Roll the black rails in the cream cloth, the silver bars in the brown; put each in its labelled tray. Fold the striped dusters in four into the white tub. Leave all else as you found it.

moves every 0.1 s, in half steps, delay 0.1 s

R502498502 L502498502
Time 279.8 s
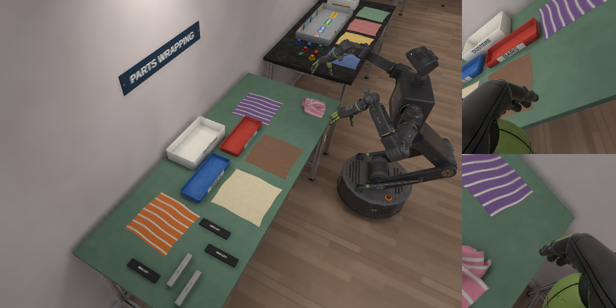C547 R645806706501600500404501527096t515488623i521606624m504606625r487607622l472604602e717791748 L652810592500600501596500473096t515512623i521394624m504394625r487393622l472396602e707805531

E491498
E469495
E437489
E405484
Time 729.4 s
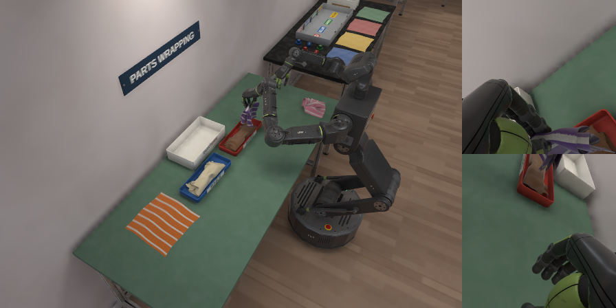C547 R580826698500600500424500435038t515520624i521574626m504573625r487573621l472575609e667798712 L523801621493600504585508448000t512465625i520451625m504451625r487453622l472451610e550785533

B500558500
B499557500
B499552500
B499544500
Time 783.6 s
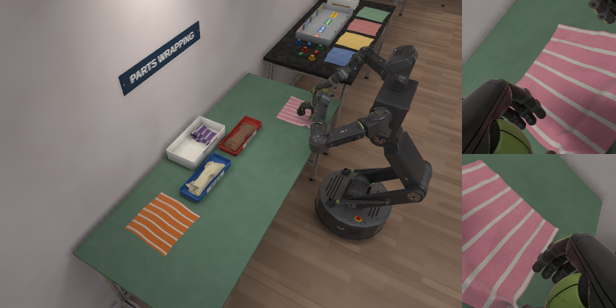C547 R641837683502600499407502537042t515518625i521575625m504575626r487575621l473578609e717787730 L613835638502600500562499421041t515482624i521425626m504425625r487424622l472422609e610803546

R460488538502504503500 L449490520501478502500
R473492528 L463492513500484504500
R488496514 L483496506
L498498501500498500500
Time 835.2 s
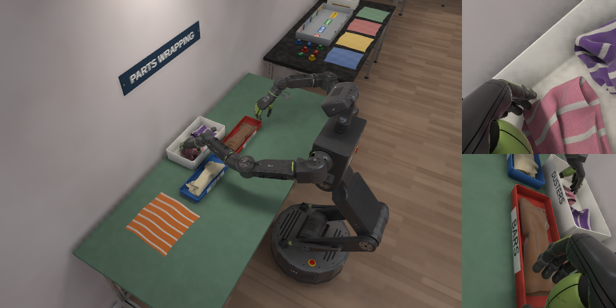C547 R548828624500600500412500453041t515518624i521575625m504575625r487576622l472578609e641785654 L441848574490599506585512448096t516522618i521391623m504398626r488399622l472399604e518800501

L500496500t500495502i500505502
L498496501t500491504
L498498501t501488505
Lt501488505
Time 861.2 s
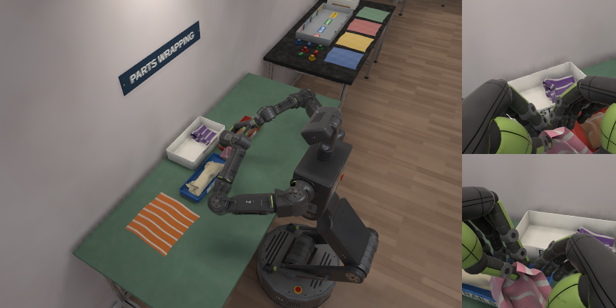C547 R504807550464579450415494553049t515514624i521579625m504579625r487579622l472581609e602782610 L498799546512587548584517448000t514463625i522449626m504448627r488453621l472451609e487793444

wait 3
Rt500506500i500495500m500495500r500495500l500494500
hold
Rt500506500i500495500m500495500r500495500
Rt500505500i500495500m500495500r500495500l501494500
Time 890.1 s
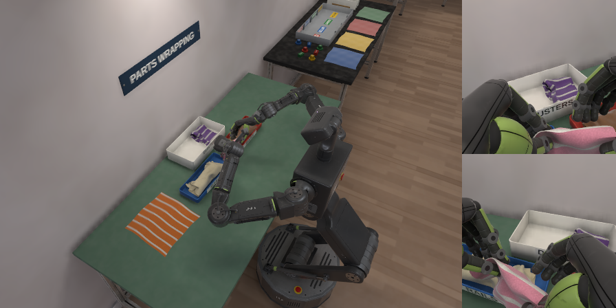C547 R506801549468582452415497552036t515521624i521572625m504572625r487573622l473575609e601774609 L493799538518584552581518444000t515464625i521450625m504453626r487453622l472451609e488792429

hold
Rt500502500m500499500r500498500
Rt500506500i500496500m500495500r500494500l500496500
hold
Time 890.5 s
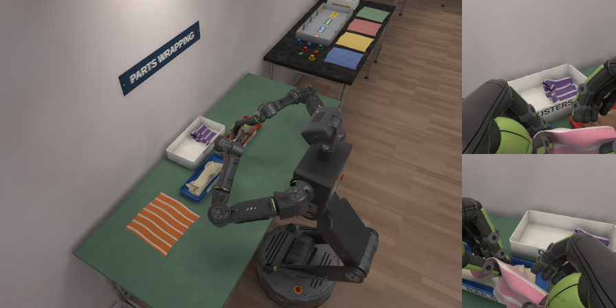C547 R506801549468582452415497552036t515521624i521572625m504572625r487573622l473575609e601774609 L493799538518584552581518443000t515464625i521450625m504453626r487453622l472451609e488792429

Rt500505500i500496500m500495500r500494500l500496500
Rt500504500i500496500m500495500r500494500l500495500
Rt500504500i500496500m500495500r500494500
Rt500504500i500496500m500495500r500494500l500495500
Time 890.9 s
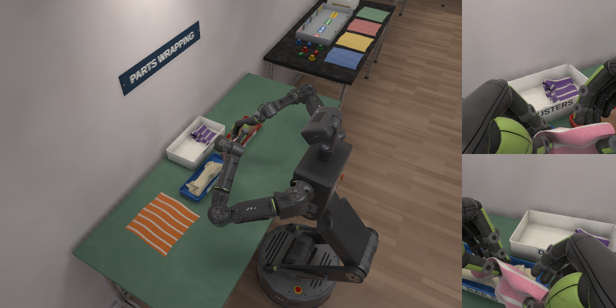C547 R506801549468582452415497552024t515528624i521568625m504566625r487565622l473570609e601774609 L493799538518584552581518443000t515464625i521450625m504453626r487453622l472451609e488792429

Rt500504500i500495500m500495500r500494500l500495500
Rt500504500m500495500r500494500l500495500
Rt500504500i500495500m500495500r500494500l500494500
Rt500504500i500495500m500495500r500494499l500494500
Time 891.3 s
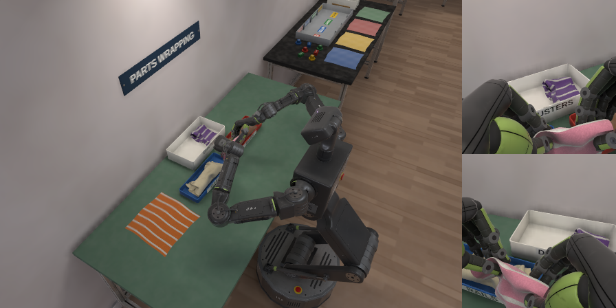C547 R506801549468582452415497552013t515532624i521562625m504560625r487558622l473563609e601774609 L493799538518584552581518443000t515464625i521450625m504453626r487453622l472451609e488792429

Rt500504500i500495500m500495500r500494499l500494500
Rt500505500i500495500m500495500r500494500l500494500
Rt500505500i500495500m500495500r500495500l500494500
Rt500505500i500495500m500495500l500494500
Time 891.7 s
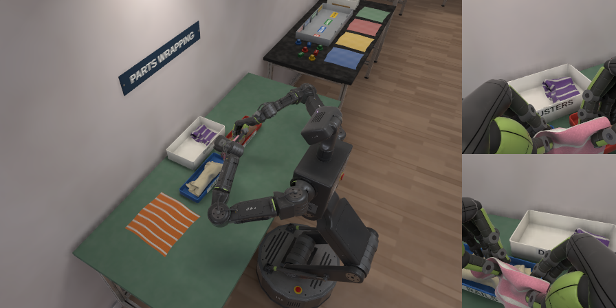C547 R506801549468582452415497552003t515537625i521557626m504554625r487550622l472556610e601774609 L493799538518584552581518443000t515464625i521450625m504453626r487453622l472451609e488792429

Rt500506500i500494500m500494500l500495500
Ri500493499m500494499
Rt500504499i500492498
Rt501514496i499492497m501494497
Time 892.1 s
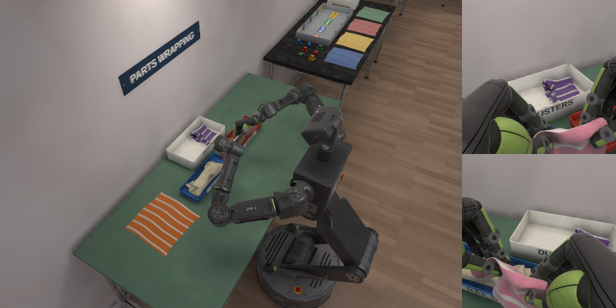C547 R506801549468582452415497552001t515536626i522554627m503551627r487547622l472550610e601774609 L493799538518584552581518443000t515464625i521450625m504453626r487453622l472451609e488792429

Rt501521493i498490496m501493496
Rt502526490i498488495m501491495
Rt502525491m501491495
hold
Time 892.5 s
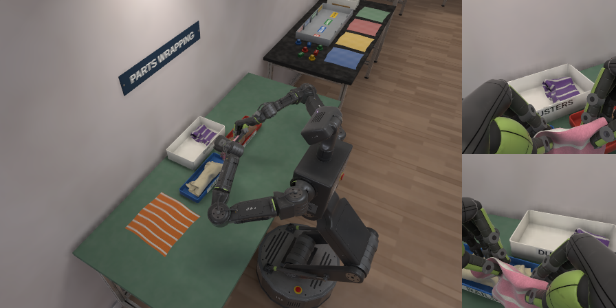C547 R506801549468582452415497552000t515537626i521553626m503551627r487547622l472549610e601774609 L493799538518584552581518443000t515464625i521450625m504453626r487453622l472451609e488792429

hold
hold
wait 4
R491498505504500502500 L496498500497500502500
R480498513508498505500 L489498505495498503500
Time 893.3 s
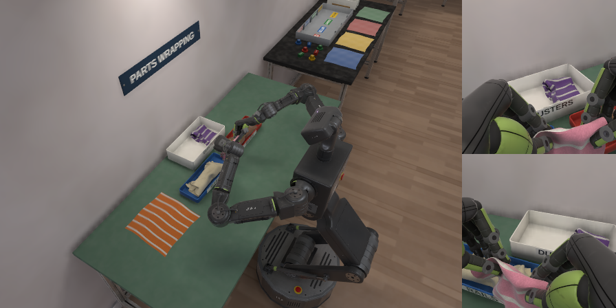C547 R506801549467582452415496552000t515537626i521553626m504551627r487547622l472549610e601774609 L493799538518584552581517443000t515464625i521450625m504453626r487453622l472451609e488792429

R470500521509496506500 L483500510493498504500
R464500525511496507500 L476502515493498507500
R460500527512498509500 L473502517491498508500
R462502526512498509500 L472502515491496508500
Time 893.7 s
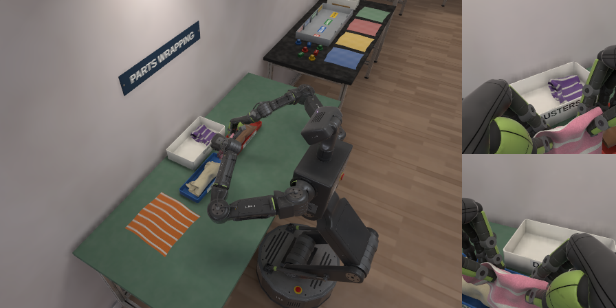C547 R498802554465584458414488549000t515537626i521553626m504551627r487547622l472549610e598775608 L488800541514587547581518444000t515464625i521450625m504453626r487453622l472451609e487790432

R462504526510498505500e481500493 L471504518493496507500
R461504524507500503500e481498493 L468506520494498506500
R461504524507500503500e479502492 L466508521497500507500
R462510526506502501500e479504492 L464510522497498507500
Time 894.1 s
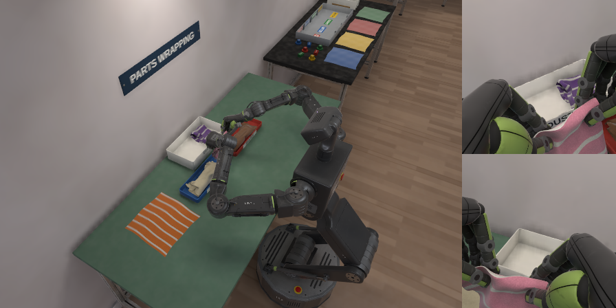C547 R489803560462585463414482547000t515537626i521553626m504551627r487547622l472549610e594775607 L481801545509590542581518444000t515464625i521450625m504453626r487453622l472451609e487789438

R461512524506502501500 L462512526497498507500
R462512523506502501500 L462512526497498507500
R473510517 L468510520496498505500
R484506512503500501500 L478506514498500504500
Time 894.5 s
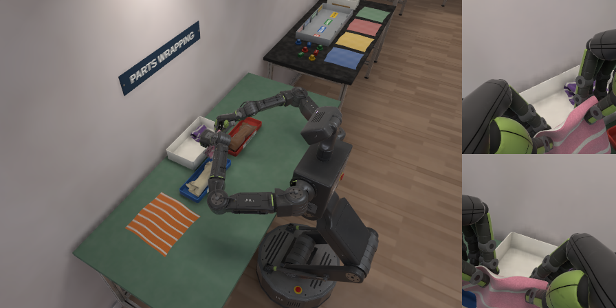C547 R480806566462586467414480547000t515537626i521553626m504551627r487547622l472549610e589776605 L472805551505592540581520444000t515464625i521450625m504453626r487453622l472451609e487789443

R493502504 L491502505
hold
R502498499
hold
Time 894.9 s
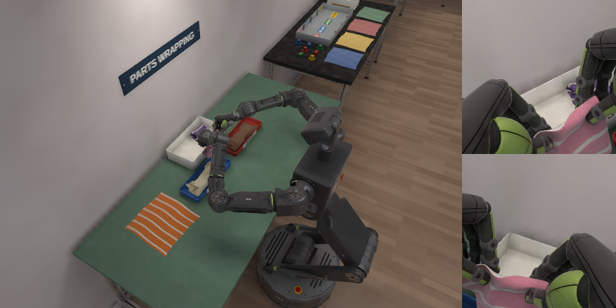C547 R479807567462586467414479547000t515537626i521553626m504551627r487547622l472549610e588777604 L470805552503592539580521444000t515464625i521450625m504453626r487453622l472451609e487790445

hold
hold
L499496498
hold
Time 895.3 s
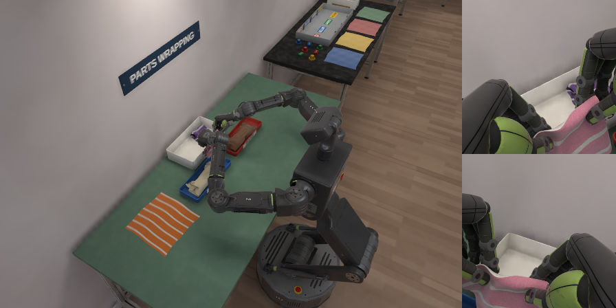C547 R479807567462586467414479547000t515537626i521553626m504551627r487547622l472549610e588777604 L470805552503592539580521444000t515464625i521450625m504453626r487453622l472451609e487790445

hold
hold
hold
hold
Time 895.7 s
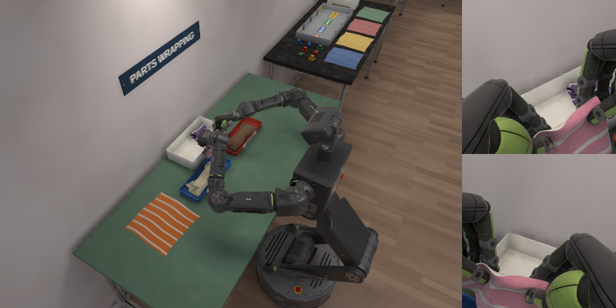C547 R479807567462586467414479547000t515537626i521553626m504551627r487547622l472549610e588777604 L469805552503592539580521444000t515464625i521450625m504453626r487453622l472451609e487790445

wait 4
R493502504501502502500 L493502504
R483506510503502501500 L483506510501498502500
R474514518 L475512517
R469516522504502500500 L470516521499498503500e502500522
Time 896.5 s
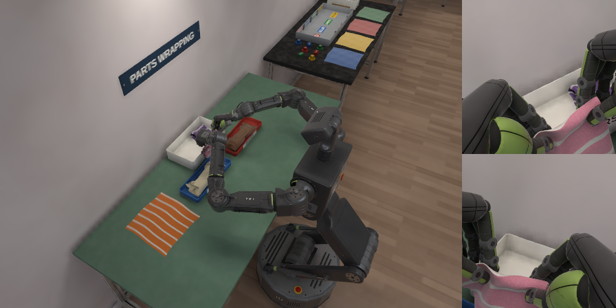C547 R476809569461587469415479547000t515537626i521553626m504551627r487547622l472549610e587778604 L467806554503592539581521445000t515464625i521450625m504453626r487453622l472451609e487790447

R468518520 L469518522499498503500e502500527
R468518520506502501500 L469518522500498504500e504508526
R470520521504502502500 L469520519502498503500e504510518
R471522518502502503500 L471522518502498503500
